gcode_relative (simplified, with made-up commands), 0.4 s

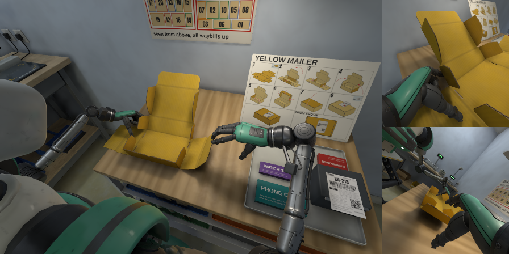R 452 -282 901, 0 53 -85, -1 85 53, 96, tips 15 -12 123, 21 102 126, 4 106 126, -13 107 122, -28 104 102. L 525 141 794, -12 -57 -82, -94 33 -9, 74, tips 23 15 122, 16 -105 124, 6 -44 74, -10 -40 66, -21 -39 59. Base. Camera 102 -326 1392, 61 30 -73, 35 -93 -9

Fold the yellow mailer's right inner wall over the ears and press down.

T2 G91 G1 X-2.6 Y-3.9 Z6.4 A-1.0 B-2.9 C-3.8 S58.0
T2 M100 (thumb) -3.1 -2.0 -0.3
